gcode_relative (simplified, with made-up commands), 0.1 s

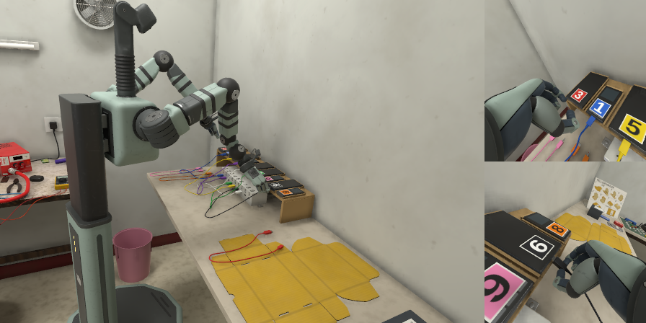R 494 -315 95, 44 -12 -89, -25 -97 0, 3, tips 15 27 90, 15 48 92, 6 37 56, -8 35 50. L 593 135 202, 41 -29 -87, -58 -82 0, 11, tips 14 -23 90, 15 -56 92, 5 -36 62, -8 -34 55. Base. Camera -411 -1117 647, 65 68 -33, 74 -67 8

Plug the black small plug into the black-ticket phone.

T1 G91 G1 X-0.4 Y0.1 Z0.9 A0.5 B2.0 C0.0 S0.0
T1 M100 (thumb) 0.4 4.1 -1.5
T1 M100 (index) 0.5 -3.5 -2.0
T1 M100 (middle) 0.0 0.6 -1.2
T2 G91 G1 X0.0 Y0.0 Z0.0 A0.0 B0.0 C0.0 S10.9
